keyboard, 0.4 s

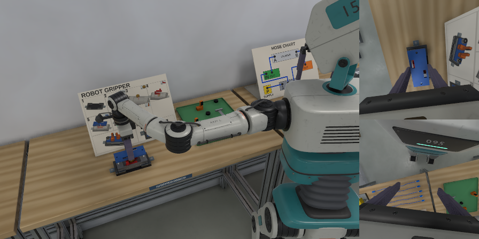R 528 547 1012, 0 100 0, -100 0 3, 128. L -258 791 871, 0 100 0, -36 0 93, 57. Base. Camera 868, -3 59 81, 100 5 0

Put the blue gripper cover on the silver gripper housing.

L> f6 x9
